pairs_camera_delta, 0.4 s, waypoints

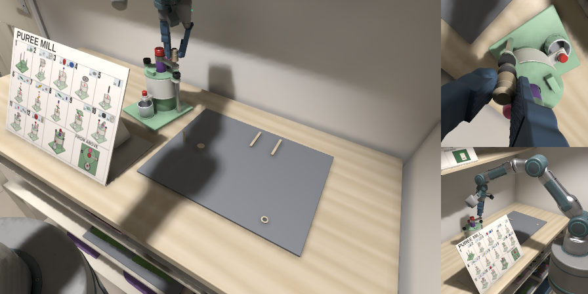R -145 -275 762, -9 63 77, -100 -5 -8, 20. Base. Camera 546, 6 -73 -68

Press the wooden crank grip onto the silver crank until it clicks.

position x=-1 y=+6 z=+6 grip=-9 | base forward=+0 left=+0 turn_left=+0.0
